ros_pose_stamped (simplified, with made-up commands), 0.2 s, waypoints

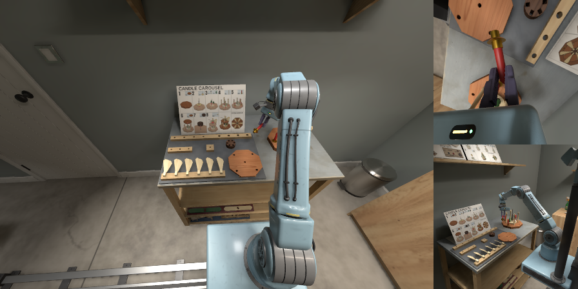R 612 -83 176, -24 30 -92, 80 60 -1, 12. Base. Camera 19 181 661, 68 -3 -73, -5 -100 0
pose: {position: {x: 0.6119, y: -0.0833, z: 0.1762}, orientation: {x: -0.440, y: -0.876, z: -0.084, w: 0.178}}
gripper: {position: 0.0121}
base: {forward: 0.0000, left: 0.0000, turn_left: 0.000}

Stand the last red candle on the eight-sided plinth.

pose: {position: {x: 0.6024, y: -0.1111, z: 0.2288}, orientation: {x: -0.428, y: -0.898, z: -0.038, w: 0.095}}
gripper: {position: 0.0003}
base: {forward: 0.0000, left: -0.0001, turn_left: 0.000}
